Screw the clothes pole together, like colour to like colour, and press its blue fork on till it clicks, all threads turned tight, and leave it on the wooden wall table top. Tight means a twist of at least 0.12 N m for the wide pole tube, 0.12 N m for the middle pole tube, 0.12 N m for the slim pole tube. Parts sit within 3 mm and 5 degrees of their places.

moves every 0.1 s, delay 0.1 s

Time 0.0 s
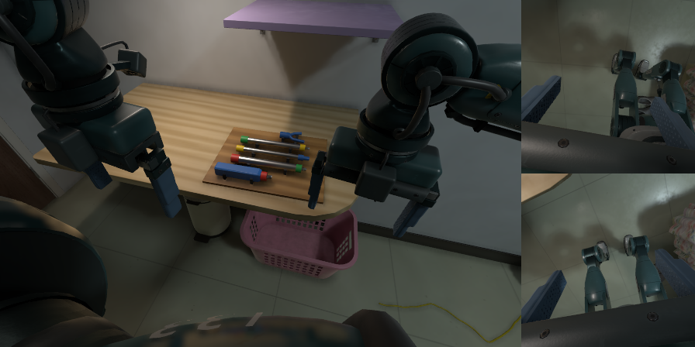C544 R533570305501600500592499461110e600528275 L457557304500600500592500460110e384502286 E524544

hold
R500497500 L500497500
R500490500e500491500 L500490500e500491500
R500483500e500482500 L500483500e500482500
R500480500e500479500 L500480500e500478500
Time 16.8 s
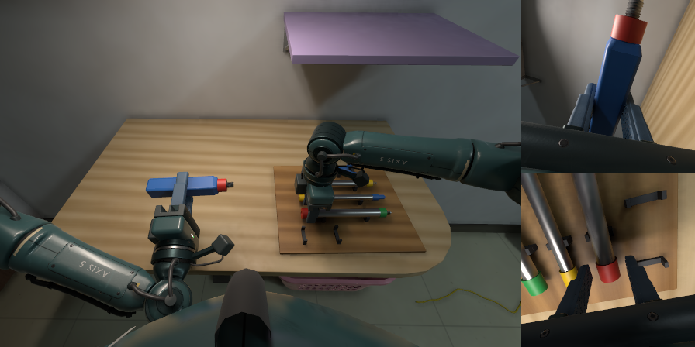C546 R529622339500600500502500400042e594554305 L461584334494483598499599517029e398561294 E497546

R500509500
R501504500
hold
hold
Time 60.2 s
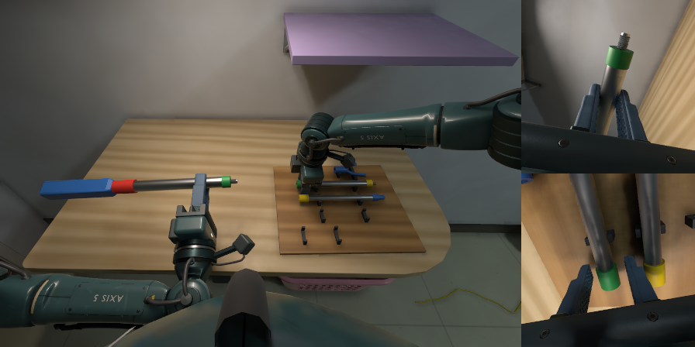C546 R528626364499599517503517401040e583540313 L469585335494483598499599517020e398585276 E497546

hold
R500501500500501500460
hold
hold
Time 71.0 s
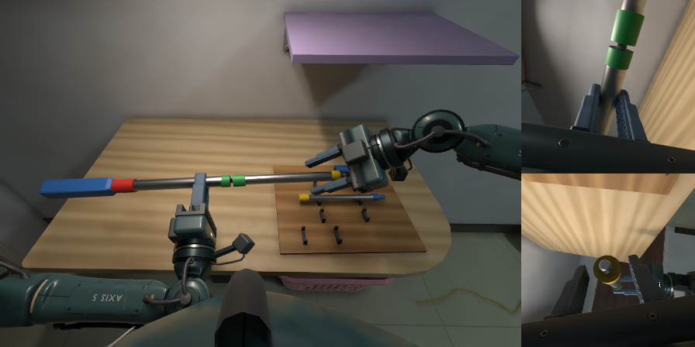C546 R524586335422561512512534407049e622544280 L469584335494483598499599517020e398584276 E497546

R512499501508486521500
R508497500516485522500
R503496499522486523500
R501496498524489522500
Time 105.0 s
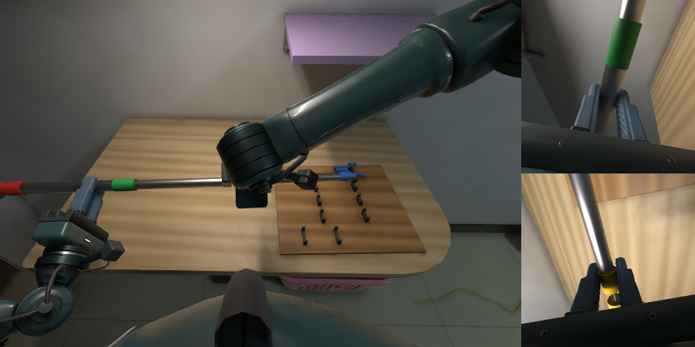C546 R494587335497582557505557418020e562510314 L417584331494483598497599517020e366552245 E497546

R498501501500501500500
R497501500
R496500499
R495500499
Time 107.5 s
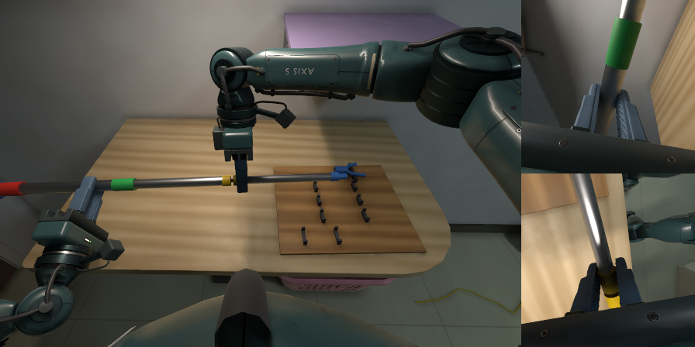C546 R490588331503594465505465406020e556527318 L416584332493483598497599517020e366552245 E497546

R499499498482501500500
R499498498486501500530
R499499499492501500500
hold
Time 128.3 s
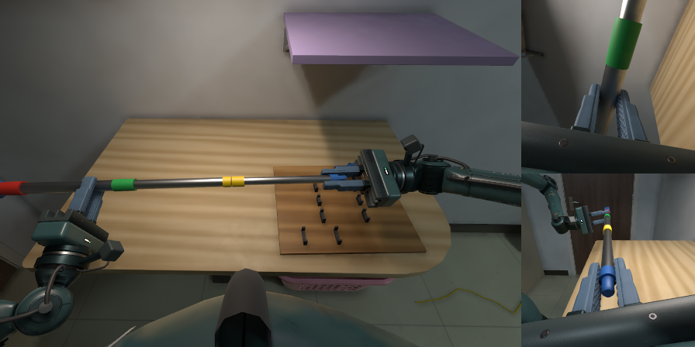C546 R529585334400500495495489599017e620548282 L417584331494483598497598517020e366552245 E497546

R500500500443501498500
R500500500443501498500
R499500500443501497500e496489508
R500500501442501497500
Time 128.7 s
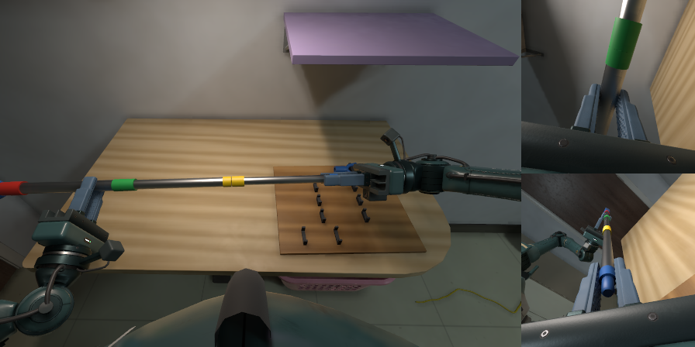C546 R529585334400500495497569572017e620544284 L417584331494483598497598517020e366552245 E497546

R500500500442501497500
R500501500443501498500
R500500500443501498500e496488507
R500500500456501498500
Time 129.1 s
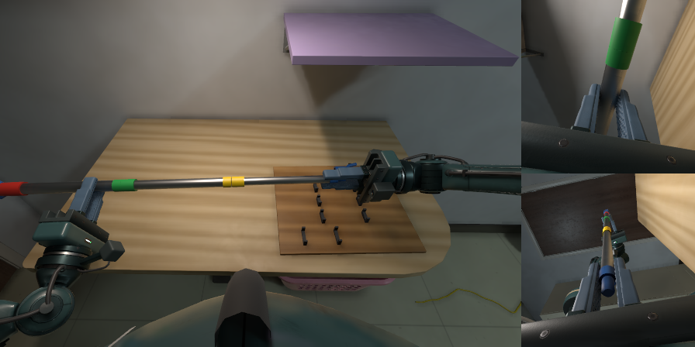C546 R529585334400500495501600495017e618540287 L417584331493483598497598517020e366553245 E497546

R499500500479500499500
R500500500494500500500
hold
hold
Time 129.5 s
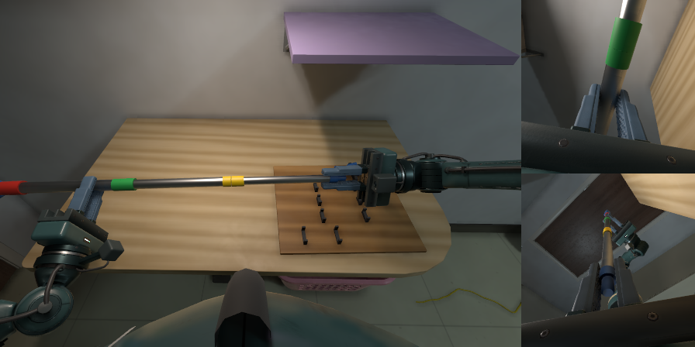C546 R529584334400500495503589455017e617537289 L417584331493483598497598517020e366552245 E497546

hold
R500500500501500500511
hold
hold
hold
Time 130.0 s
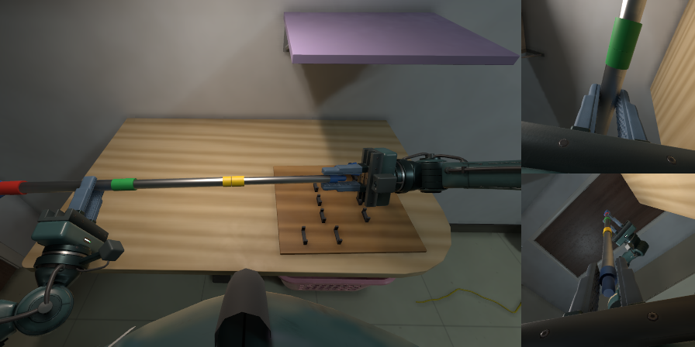C546 R529584334400500495503590456026e617537289 L417584331494483598496598517020e366552245 E497546

R500500500512500500500
R500500500535500501500
R500500500552500502500
R500500500557499502500
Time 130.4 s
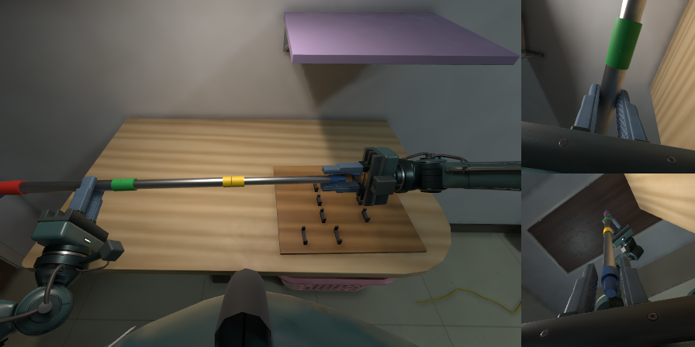C546 R529584334400501495502598478028e618538287 L417584331494483598496598517020e366552245 E497546

R500500500557499502500e502508496
R500500500557499502500
R500499500558500502500
R501500500558500502500
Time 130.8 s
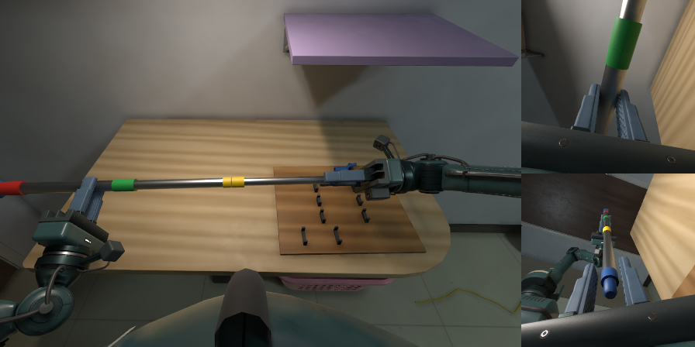C546 R529585334400501495498580560028e619543285 L417584331494483598496598517020e366553245 E497546

R501500499557499502500
R500500500557499502500
R499500500557499503500e501506497
R500500500557499503500
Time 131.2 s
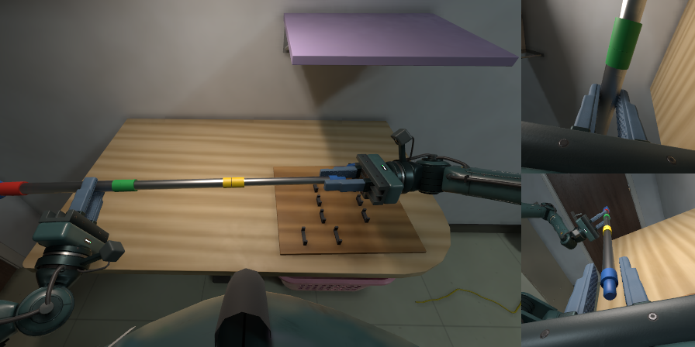C546 R529585334400501495495506600028e620548282 L417584331494483598496598517020e366553245 E497546

R500499500558500502500
R500500500558500502500
R500500500557499502500
R500500500557499502500
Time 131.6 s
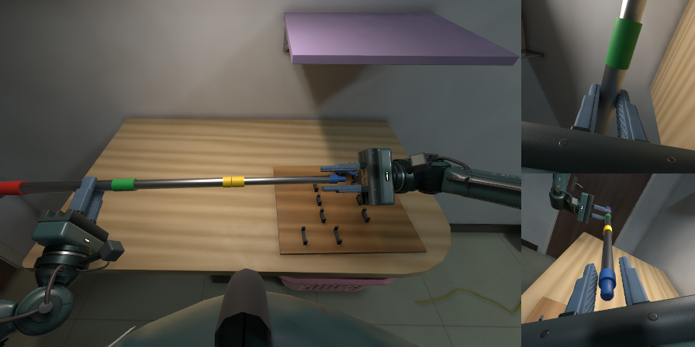C546 R529585334400501495496428569028e621551280 L417584331494483598496598517020e366552245 E497546

R500500500557500502500e501506496
R501500500557500503500
R501499500557499503500
R500500500557499502500
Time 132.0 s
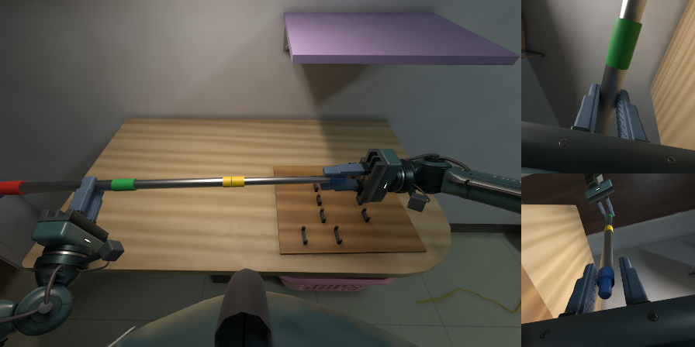C546 R529584334400501495500400490028e621554278 L417584331494483598496598517020e366552245 E497546

R499500500558500502500e500506496
R500500499558500502500
R500500500557500502500
R500500500557499502500
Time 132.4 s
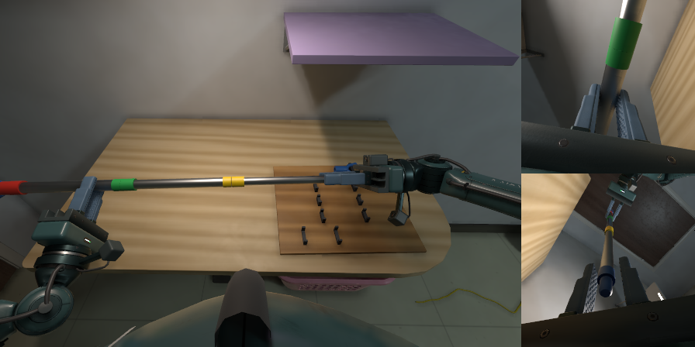C546 R529585334400501495503443418028e621558276 L417584331494483598496598517020e366552245 E497546

R500500500557499502500
R500500500557499502500e499508496
R500500500557499503500
R500499500557499503500
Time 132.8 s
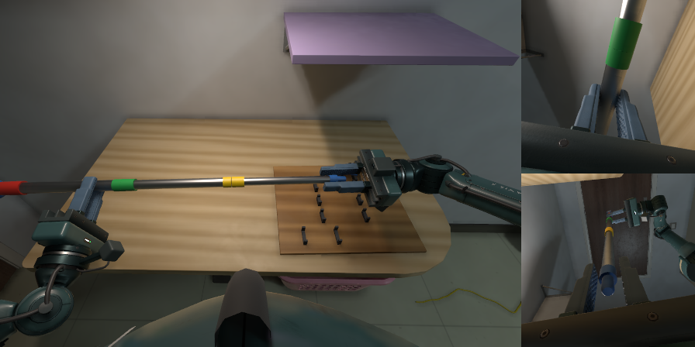C546 R529585334400501495505525403028e620562275 L417584331494483598496598517020e366552245 E497546

R500500500545500502472
R500500499522500501500
hold
hold
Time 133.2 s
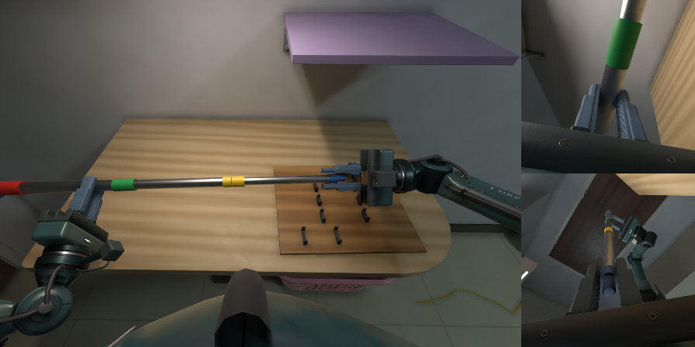C546 R529585334400500495504577436017e619566273 L417584331493483598497598517020e366552245 E497546

hold
hold
R500500500487500499500
R500500500464500498500e502490504
R500500500448501498500
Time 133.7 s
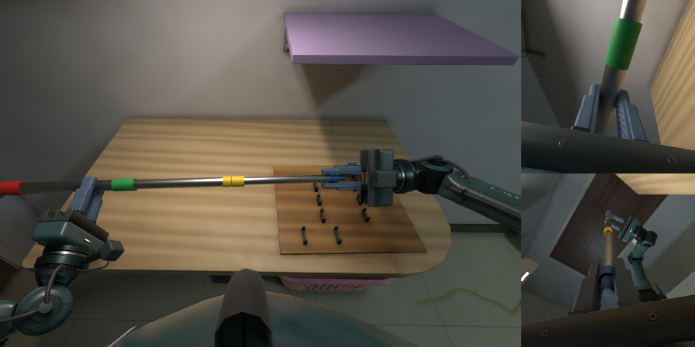C546 R529585334400501495504572431017e619566273 L417584331493483598497598517020e366552245 E497546

R500500500444501498500
R500500500443501498500
R500500501443501498500e502488506
R500500501443501498500
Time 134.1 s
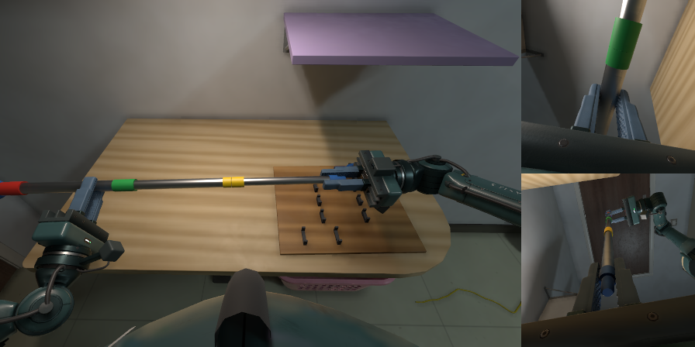C546 R529585334400501495505499400017e620562275 L417584331494483598497598517020e366553245 E497546

R500500500442501498500
R500500500442501497500
R500500500443501497500
R500500500443501497500
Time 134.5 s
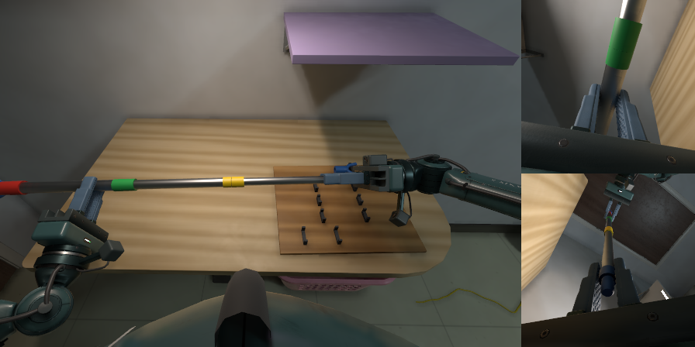C546 R529585334400500494503423436017e621557277 L417584331494483598497598517020e366552245 E497546

R500500500443501497500e501488504
R499500500443501497500
R499500500442501497500
R500500500442501497500
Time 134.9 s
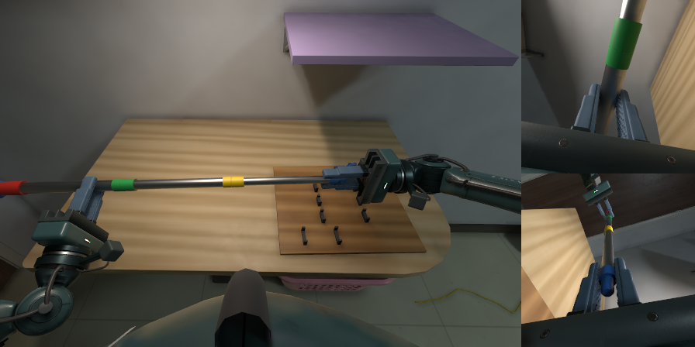C546 R529585334400500495499401517017e621554279 L417584331494483598497598517020e366552245 E497546

R500500500443501497500
R500500500443501498500e499489506
R499500500443501498500
R499499500443501498500
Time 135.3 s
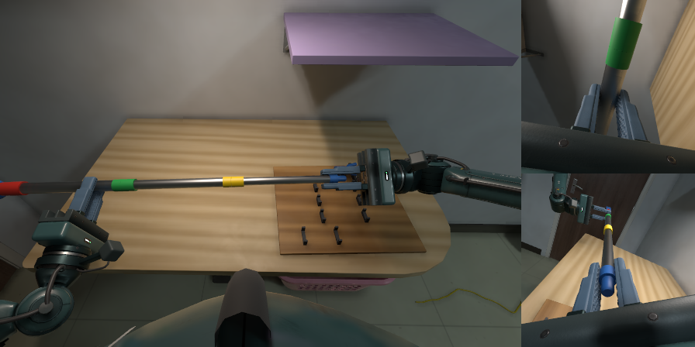C546 R529585334400500495495449586017e620550281 L417584331494483598497598517020e366552245 E497546

R500500500442501498500 L501499500500500501500
R500500500442501498500
R499500500443501498500e498488506
R499500500443501498500 L500500499
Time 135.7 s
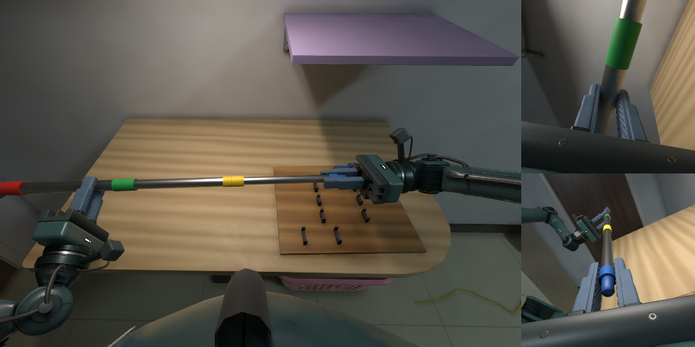C546 R529585334400501495495533594017e620546283 L417584331493483598497599517020e366552245 E497546

R499500500443501497500
R500500501443501497500
R500500501443501497500
R499500500442501497500
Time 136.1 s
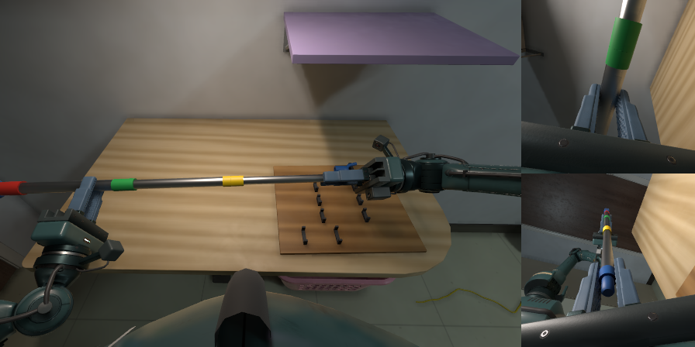C546 R529584334400500494498593537017e619541286 L417584331493483598497599517020e366552245 E497546

R499500500442501497500e496487507
R500500499455501498500
R500500500478501499500
hold
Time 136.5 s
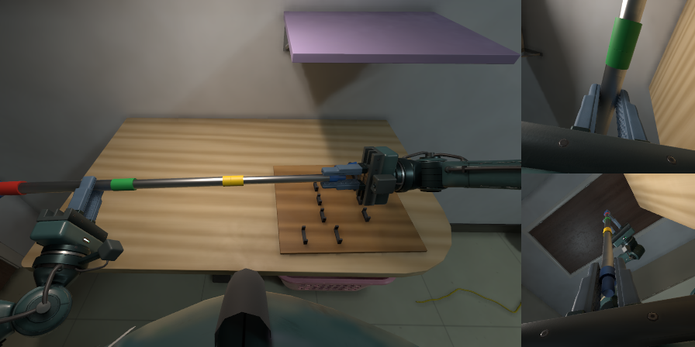C546 R529584334400500495502592461017e617536288 L417583331493484598497599516020e366552244 E497546

hold
hold
R500500500499500500523
hold
hold
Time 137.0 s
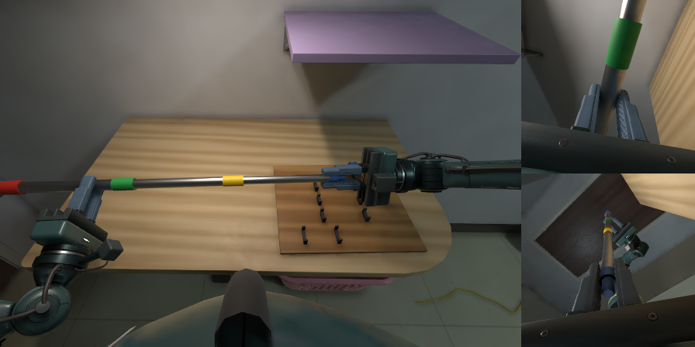C546 R529584334400500495502590456017e617536288 L417583331494484598497599516020e366552244 E497546

L500499500501500500500
hold
L500500500500500499500
R504500500505500500500 L499500500498500499500
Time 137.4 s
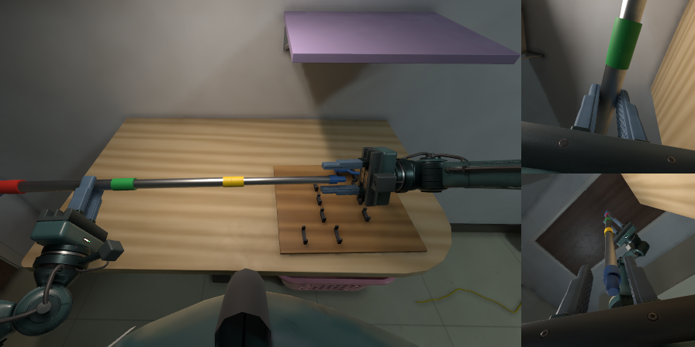C546 R529584334400500495502589455040e617536288 L417583331494482598496598517020e366552245 E497546

R511500500513500500500 L498500500494500499500
R520500501526499500500 L497501500488500499500
R528501503540499500500 L495503499482500499500
R529504507550498499500 L493504498477500499500
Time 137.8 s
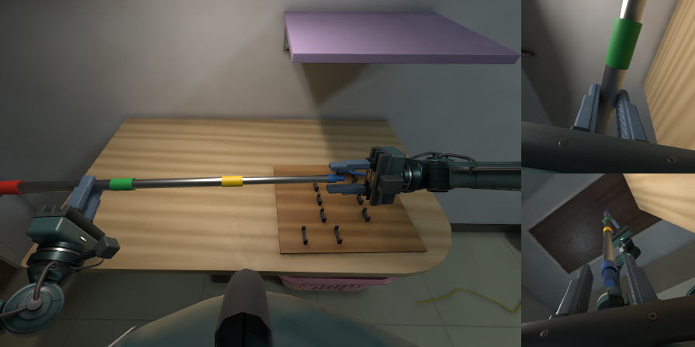C546 R533584334400501495502597475040e619537286 L416584331493492599497600507020e365549242 E497546

R521506511554498497500 L493504497475500498500
R513507513554497495500 L493504496475500498500
R509509514553496493500 L493505495475500499500
R507509515553494493500 L493505494476500499500
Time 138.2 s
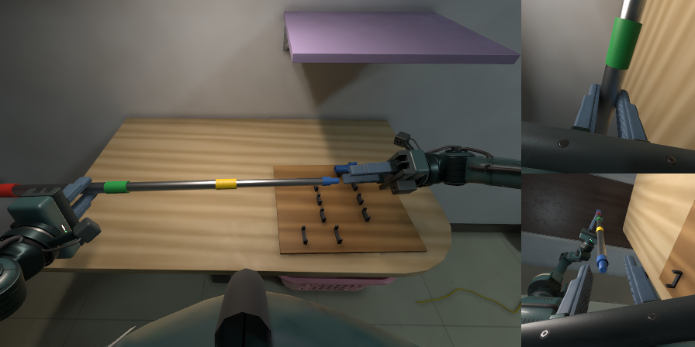C546 R543586338400508495505586550040e621540283 L413585330494528596500596472020e364539233 E497546

R507509516553492493500 L493505493476499498500
R507509515552491493500 L493504493475499498500
R507509515553489493500 L492504492474499498500
R507509516553487492500e495502506 L493504491474500498500
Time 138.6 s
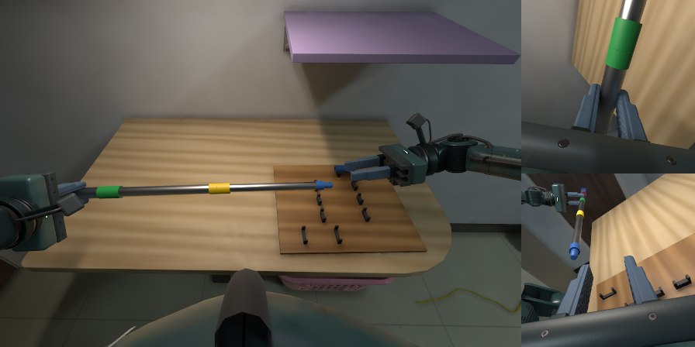C546 R546590345402521497502524597040e620543284 L410587328494560580503580440020e364535230 E497546

R508509516553485492500e494502508 L494503491474500498500
R508509516553484492500e495502506 L494502491474500499500
R508510515552482492500 L494502490474500499500
R508509515552480491500 L494500490475499498500
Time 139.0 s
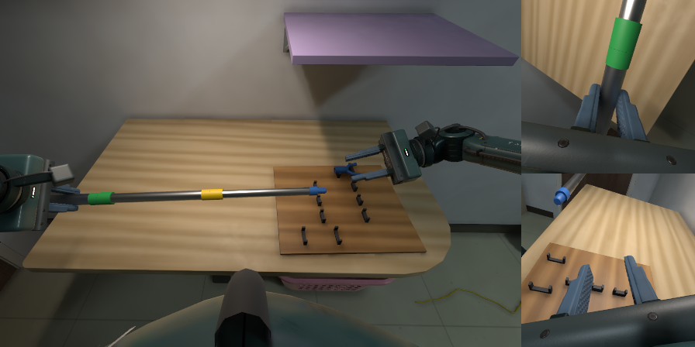C546 R550595352406534498479448583040e617545287 L407588324496586551505551414020e364537236 E497546

R508509516551478491500 L493499491476499498500
R508509516550477491500 L494499492478500499500
R507509516549475491500 L496498494484500499500e504500521
R508509515548473491500 L498499496490499499500e502498511
